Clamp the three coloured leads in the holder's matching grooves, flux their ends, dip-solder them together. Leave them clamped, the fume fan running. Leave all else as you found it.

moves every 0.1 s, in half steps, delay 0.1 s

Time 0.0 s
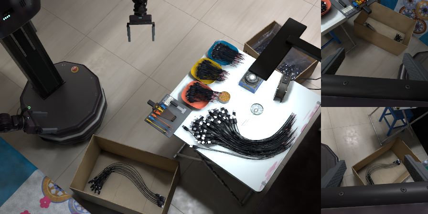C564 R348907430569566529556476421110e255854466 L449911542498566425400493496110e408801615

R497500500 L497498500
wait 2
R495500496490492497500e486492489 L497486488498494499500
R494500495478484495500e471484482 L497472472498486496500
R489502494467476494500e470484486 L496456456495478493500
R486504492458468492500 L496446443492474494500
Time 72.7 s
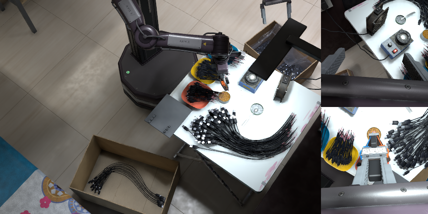C564 R545892478509600500505500400021e466818479 L615885544514572432402500480110e554838646

R496516502e507498501
R496538502e506500502
R496548499e508504506
R496548499e510510510
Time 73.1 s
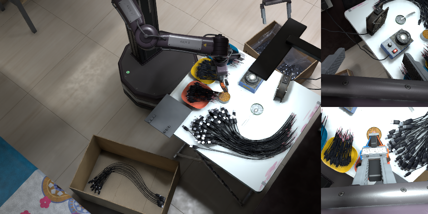C564 R545899478509600500505500400021e466818479 L615885544514572432402500480110e554838646

R496540499
R497528500
R497520500
R499514502
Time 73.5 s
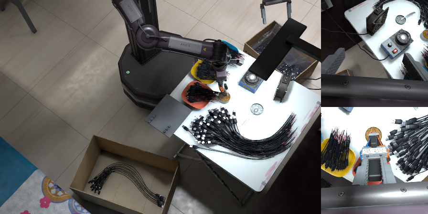C564 R545906477509600500505500400021e466820481 L615885544514572432402500480110e554838646

R498508503
hold
R497502500
hold
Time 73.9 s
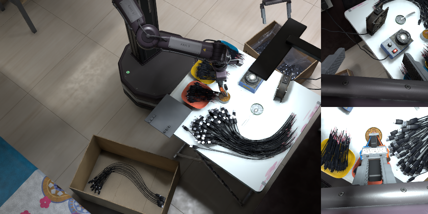C564 R545907478509600500505500400021e467820481 L615885544514572432402500480110e554838646

hold
hold
hold
R496498502
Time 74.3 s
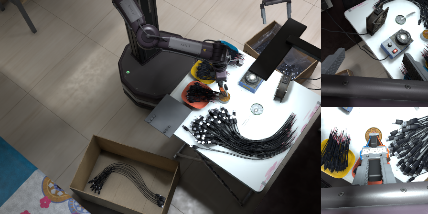C564 R545907477509600500505500400021e467820481 L615885544514572432402500480110e554838646

R496482502
R497462500
R497436500
R498420503e505460481
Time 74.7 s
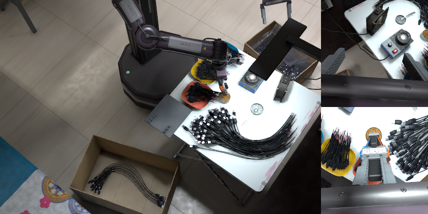C564 R545899478509600500505500400021e466818479 L615885544514572432402500480110e554838646

R503422510496492499500e510446477
R511434519492482497500e512446482
R516464525489476494500e510462490
R519490528488472493500e512472497
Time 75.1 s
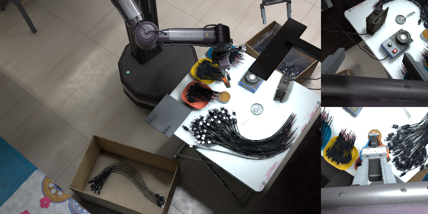C564 R547886481512599496516494401021e467808475 L615885544514572432402500480110e554838646

R519502531488468493500e513478500
R519502531489468491500e512486502
R519504531487468490500
R519504528486468492500
